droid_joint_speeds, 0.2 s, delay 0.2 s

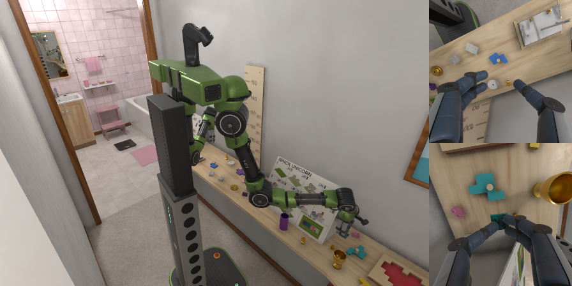R joints 43 13 86 26 -71 129, 488 -545 959, -3 -6 -100, -100 -8 4, 9, tips 0 -12 144, 12 14 146, -12 14 146. L joints 33 -12 137 -22 -91 -151, 326 430 1093, 0 0 -100, 35 94 0, 44, tips 0 31 146, 12 -30 147, -12 -30 147. Torso joints 784. Base. Camera -403 -953 1893, 42 77 -47, 86 -50 -5

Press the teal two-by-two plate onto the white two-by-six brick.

[0.08, -0.33, 0.54, 0.11, -0.61, -1.13, 1.00, 0.000, 0.000, 0.000, 0.000, 0.000, 0.000, 0.000, 0.000, 0.000, 0.00, 0.00, 0.00, 0.00, 0.00, 0.00, 0.65, 0.000, 0.000, 0.000, 0.000, 0.000, 0.000, 0.000, 0.000, 0.000, 0.000, 0.000, 0.000, 0.00]
